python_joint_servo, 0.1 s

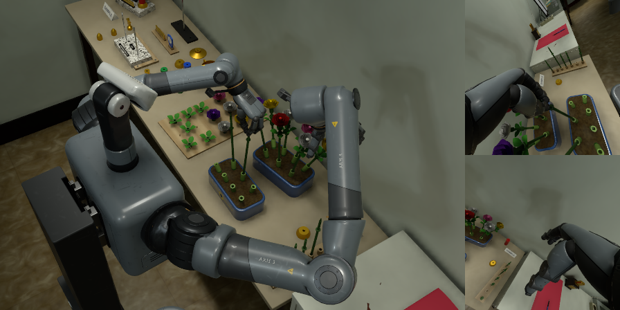R joints 68 74 -24 110 -103 100 -135, 500 -175 1366, 0 0 -100, 100 0 0, 96, tips 17 -13 122, 29 106 124, 6 107 125, -18 107 121. L joints 24 54 -21 111 84 -75 -31, 533 189 1067, -4 -3 -100, -35 94 -2, 0, tips 17 -38 124, 24 -51 124, 6 -51 125, -14 -43 56. Torso joints 802. Base. Camera -193 -765 2333, 37 54 -76, 83 -56 1
right.servo_j([1.181, 1.283, -0.427, 1.923, -1.801, 1.750, -2.351])
right.gripper.move(0.096)
right.move_thumb(0.017, -0.013, 0.122)
right.move_index(0.029, 0.106, 0.124)
right.move_middle(0.006, 0.107, 0.125)
right.move_ring(-0.018, 0.107, 0.121)
left.servo_j([0.426, 0.941, -0.366, 1.936, 1.459, -1.304, -0.534])
left.gripper.move(0.000)
left.move_thumb(0.017, -0.038, 0.124)
left.move_index(0.024, -0.051, 0.124)
left.move_middle(0.006, -0.051, 0.125)
left.move_ring(-0.014, -0.043, 0.056)
torso.move(0.802)
base.move(0.000, 0.000, 0.000)

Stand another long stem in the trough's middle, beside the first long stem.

left.servo_j([0.419, 0.938, -0.372, 1.933, 1.450, -1.296, -0.541])
left.move_thumb(0.018, -0.046, 0.121)
left.move_index(0.024, -0.047, 0.123)
left.move_middle(0.006, -0.047, 0.123)
left.move_ring(-0.013, -0.043, 0.056)
